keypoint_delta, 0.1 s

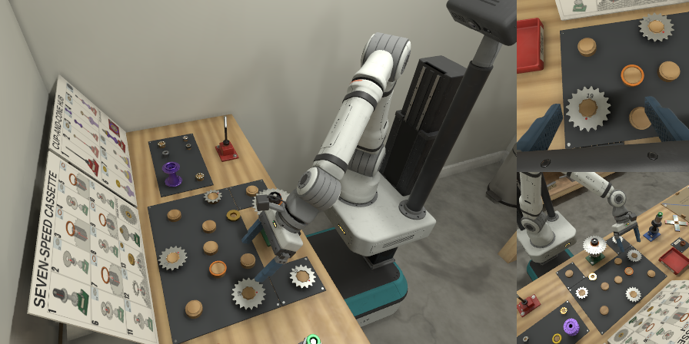R 7 651 452, -56 81 -18, -30 0 95, 96. Camera 762, 2 66 75, 100 -3 0

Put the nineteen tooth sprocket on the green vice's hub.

R493528474495499501500500503
